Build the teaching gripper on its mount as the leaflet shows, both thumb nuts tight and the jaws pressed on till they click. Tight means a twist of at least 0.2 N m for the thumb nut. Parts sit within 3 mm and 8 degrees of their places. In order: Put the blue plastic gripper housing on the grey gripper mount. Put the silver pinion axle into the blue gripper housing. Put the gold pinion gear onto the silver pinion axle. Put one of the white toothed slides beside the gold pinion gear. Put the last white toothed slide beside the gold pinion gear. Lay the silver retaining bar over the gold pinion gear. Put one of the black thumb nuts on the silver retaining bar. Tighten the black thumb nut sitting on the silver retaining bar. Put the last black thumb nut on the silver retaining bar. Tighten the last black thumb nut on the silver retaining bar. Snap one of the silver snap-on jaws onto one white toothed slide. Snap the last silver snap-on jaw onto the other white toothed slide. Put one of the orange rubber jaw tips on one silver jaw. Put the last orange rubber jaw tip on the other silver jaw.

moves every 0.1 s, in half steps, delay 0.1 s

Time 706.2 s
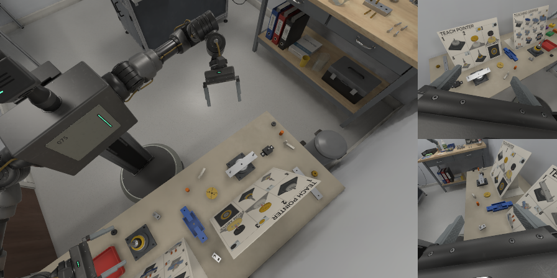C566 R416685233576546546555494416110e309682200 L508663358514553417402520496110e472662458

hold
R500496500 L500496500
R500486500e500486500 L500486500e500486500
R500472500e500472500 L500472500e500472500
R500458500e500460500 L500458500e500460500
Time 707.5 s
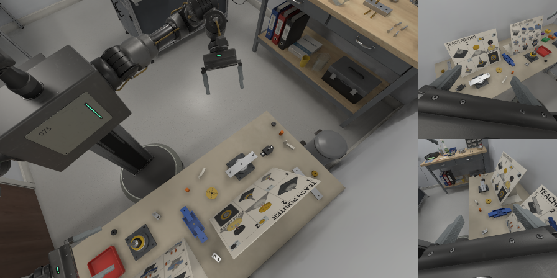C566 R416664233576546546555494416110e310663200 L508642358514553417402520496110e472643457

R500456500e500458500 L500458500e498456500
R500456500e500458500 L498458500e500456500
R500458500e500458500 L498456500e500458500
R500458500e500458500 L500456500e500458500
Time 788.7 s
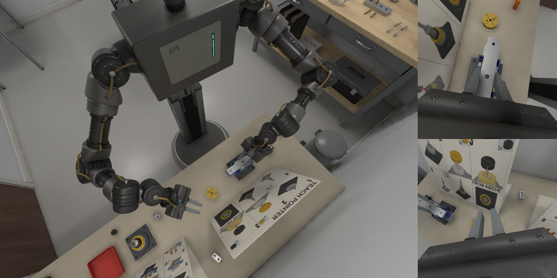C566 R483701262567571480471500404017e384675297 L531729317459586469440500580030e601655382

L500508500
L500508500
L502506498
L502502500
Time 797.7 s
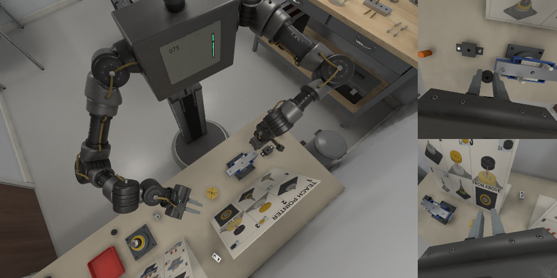C566 R483701262567571480471500404017e383674297 L551728335500600500416500446023e597633366

L478496470498490502500e476502478
L489504483498494500500e485504487
L496506494
hold
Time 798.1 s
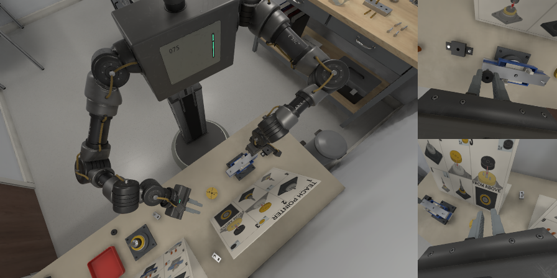C566 R483701262567571480471500404017e383674297 L546727330500600500420500441023e592632361

hold
L500500500
hold
L502502500
L502508500
L502510500
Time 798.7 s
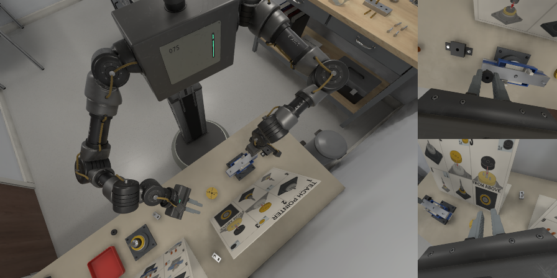C566 R483701262567571480471500404017e383674297 L547728329500600500420500440023e591633361

L500510500
L500508500
L500508500
L500506500
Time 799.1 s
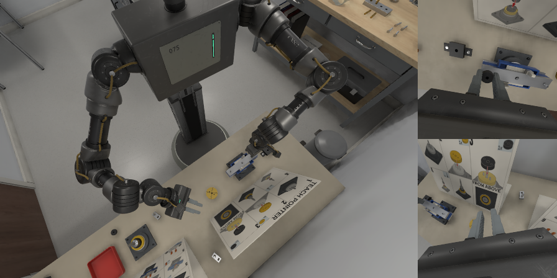C566 R483701262567571480471500404017e383674297 L547730329500600500420500440023e591634361

L500506502
L500506502
L500506500
L500504500
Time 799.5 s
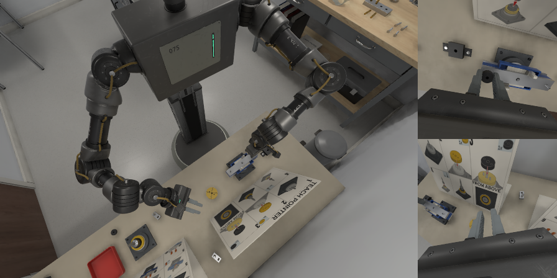C566 R483701262567571480471500404017e383674297 L547731329500600499420500440023e591635361

hold
hold
L500504500500542500500
L500504500500584500500
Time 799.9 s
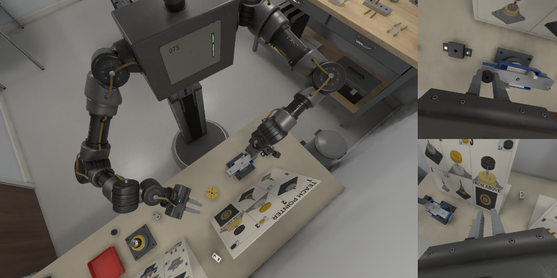C566 R483701263567571479471500404017e383674297 L547731329500600500420500440023e591635361

L500504500500606500500
L500504500500610500500
L500504502500610500500e493472487
L502504502500610500500
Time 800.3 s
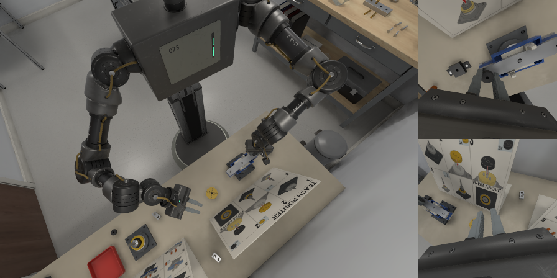C566 R483701263567571479471500404017e383674297 L546731329500600500400500510023e590632359

L502504502500610500500
L502504502500610500500
L502504500500608500500
L502504500500610500500
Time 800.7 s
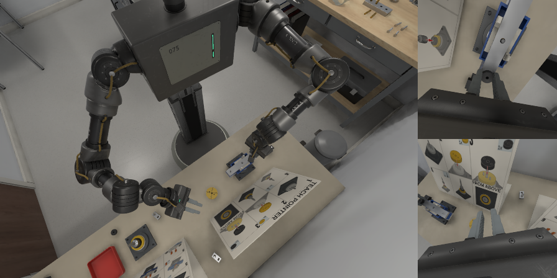C566 R483701262567571480471500404017e383674296 L546731329500600500427500569023e589626357

L502504500500610500500
L504504500500610500500e496494496
L504504500500610500500
L504504500498610500500
